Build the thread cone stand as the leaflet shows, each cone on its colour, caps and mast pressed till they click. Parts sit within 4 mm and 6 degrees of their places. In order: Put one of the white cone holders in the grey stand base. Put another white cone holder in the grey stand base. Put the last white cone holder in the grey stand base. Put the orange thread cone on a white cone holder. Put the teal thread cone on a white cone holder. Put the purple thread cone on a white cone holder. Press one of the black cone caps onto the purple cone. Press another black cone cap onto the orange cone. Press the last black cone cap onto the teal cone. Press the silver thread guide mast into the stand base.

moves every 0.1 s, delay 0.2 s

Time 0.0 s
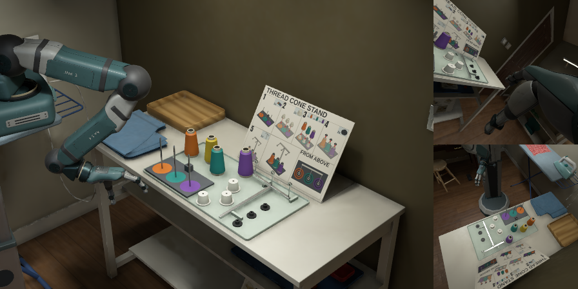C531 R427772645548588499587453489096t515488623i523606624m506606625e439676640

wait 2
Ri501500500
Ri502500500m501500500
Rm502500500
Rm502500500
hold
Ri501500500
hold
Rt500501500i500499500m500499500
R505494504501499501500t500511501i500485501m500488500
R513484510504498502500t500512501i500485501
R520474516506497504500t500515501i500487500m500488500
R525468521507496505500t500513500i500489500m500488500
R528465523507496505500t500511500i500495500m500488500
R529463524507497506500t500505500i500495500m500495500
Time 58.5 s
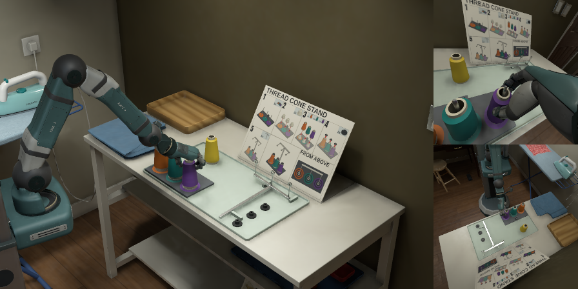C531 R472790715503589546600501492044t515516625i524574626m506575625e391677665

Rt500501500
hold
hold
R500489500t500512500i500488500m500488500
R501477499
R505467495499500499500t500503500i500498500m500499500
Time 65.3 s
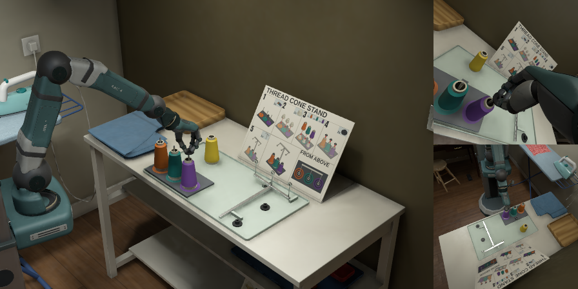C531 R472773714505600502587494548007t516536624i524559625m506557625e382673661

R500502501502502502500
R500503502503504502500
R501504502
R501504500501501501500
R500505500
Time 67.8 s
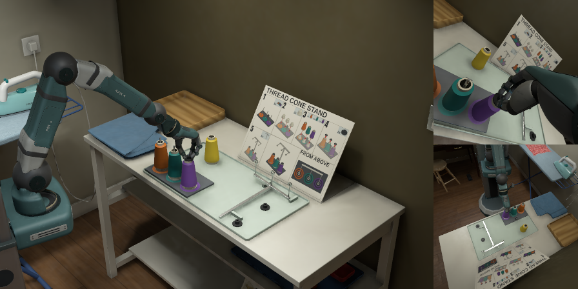C531 R472780716503600505589496545010t515534624i524560625m506558625e386675663

R538505481500506499500t500496500m501505500
R546517478500507499500
R546521477500507499500
R546523476499507500500
R546524475499506500500
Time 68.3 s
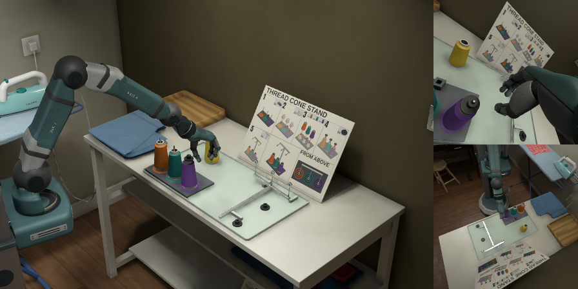C531 R488780708504600504593495536026t515526624i524567625m507567625e393678663

R546524475499506499500
R546523475500506498500
R547522476500506499500
R546523476499505499500
R545523476499504499500
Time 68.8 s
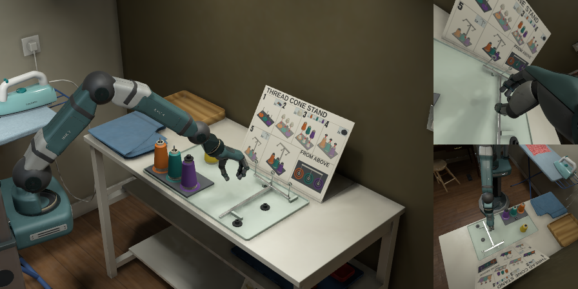C531 R512792695504600503597495526026t515526624i524567625m507567625e412690663

R543521477499504499500
R536518481500504499500
R528514485
R516507492500501499500
hold
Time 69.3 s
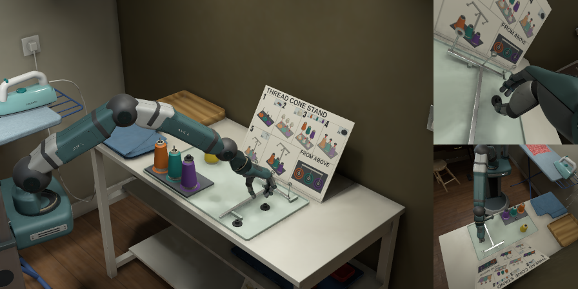C531 R532802685504600501598496519026t515526624i524567625m507567625e427708661

R500500499500500499500
hold
hold
R500508500t500504500i500496500m500496500
R500515500
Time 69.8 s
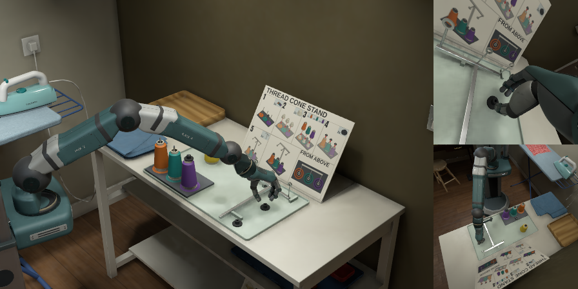C531 R537804683505600501598495518026t515526624i524567625m507567625e430711660

R500518500i500496500m500496500
R500514500t500503500i500495500m500496500
R500508500m500496500
Rt500503500i500495500m500496500
Rt500503500i500495500m500496500
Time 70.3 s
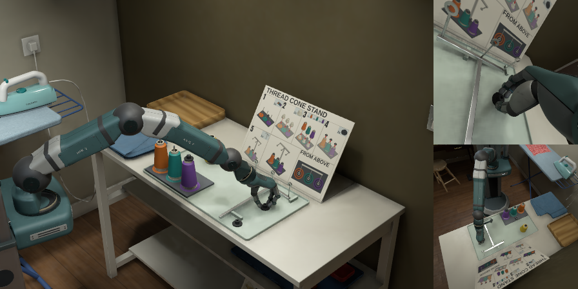C531 R536811683505600501598495518016t515531624i524562625m507562625e431715660

Rt500503500i500495500m500496500
Rt500499500i500499500m500496500
Rm500495500
Rt500501500i499498499m499500500
Rt501508499i499495499m500499499
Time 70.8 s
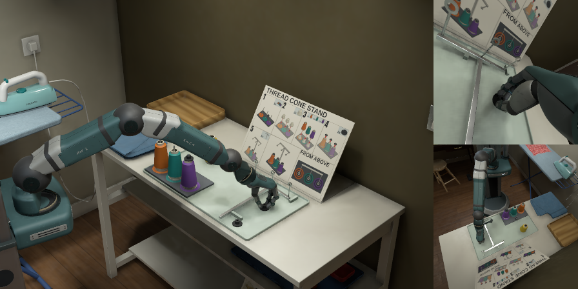C531 R537811683505600501598495518010t515532624i524557626m507556625e432715660

Rt501510498
Rt501508498
Rt501508498m500497499
Rt501509497i499494498m499496498
hold
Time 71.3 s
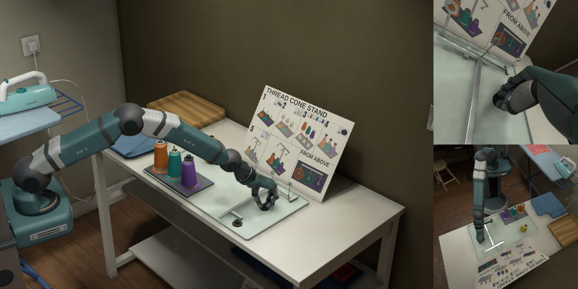C531 R537811683505600501598495518009t515533624i524556626m507557625e432715660

R500498500t501510497i498493498m499495498
R500488500t501511497
R500476500
R500462500
R499453500t501511497
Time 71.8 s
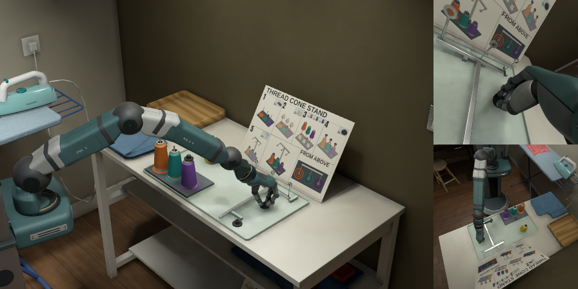C531 R537809683505600501598495518007t515534624i524555626m506555625e431714660

R495447502i499493497
R490448507500499500500
R479455515500497500500
R469465522500495501500t501512496
R460478527500494501500
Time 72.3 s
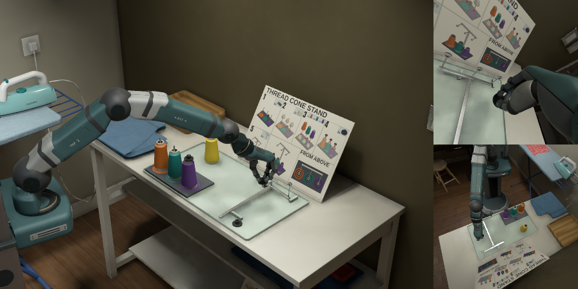C531 R534783685506600501598494519006t515534624i524555625m506555625e423702659

R456489530500493500500t501513496i498493498m500495498
R454495532500493500500i498492497
R454496533500492501500
R454496533500492501500
R453496533500492501500
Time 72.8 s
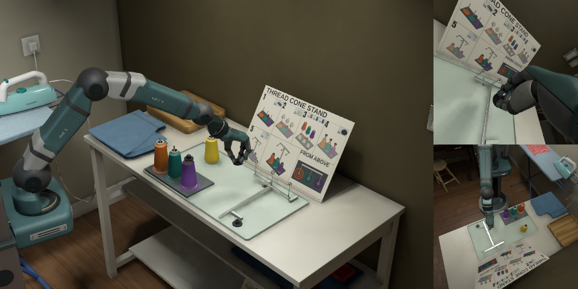C531 R512774700506600502595494530006t515534624i525555626m506555625e408687662

R453496533500491501500
R454497534500491501500
R454497534500491500500
R453496534500490500500
R453496534500490501500
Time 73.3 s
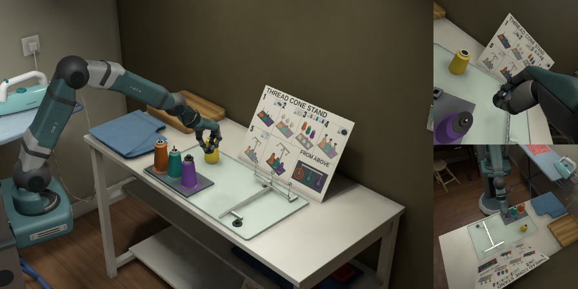C531 R488772717505600502589494545006t514534624i525555625m506555625e394678665

R453496534500490501500
R453496534500489501500
R453496533500489500500
R453498533500489501500
R456501532500490501500
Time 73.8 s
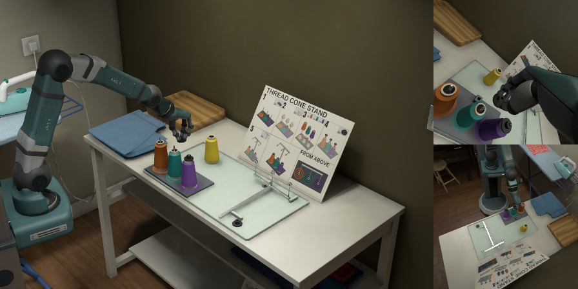C531 R466770732505600503580495560006t514534624i525555625m506555625e382674665

R465507525500492501500
R476512517501494500500
R487509510
hold
R498500501500500501500t503513496i497492497
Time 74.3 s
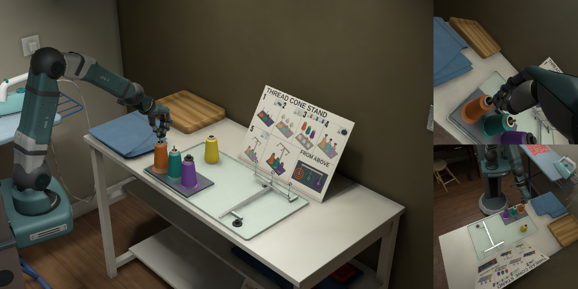C531 R446773745504600504569495572006t514534624i525555625m506555625e376673667

hold
hold
R501502502500501501500
R502503504501502502500
R501504503
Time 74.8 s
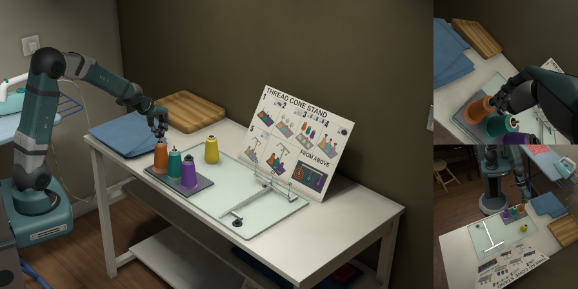C531 R445773746503600504569495572006t515534624i524555626m506555625e376673668

R500504501500501501500
R500504500
R501505500
R500507500
R500509500t501513496m500496498
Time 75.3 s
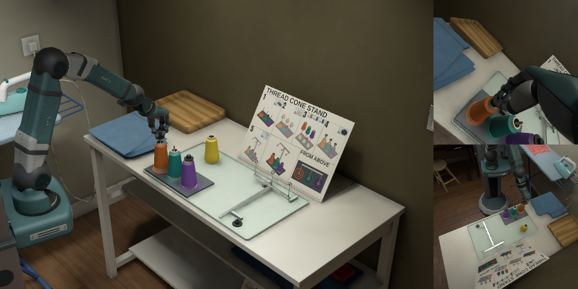C531 R445776747501600504570496571006t515534624i524555626m506555625e378673669

R500510500
R500510500
R500509500
R500509500
R500513500
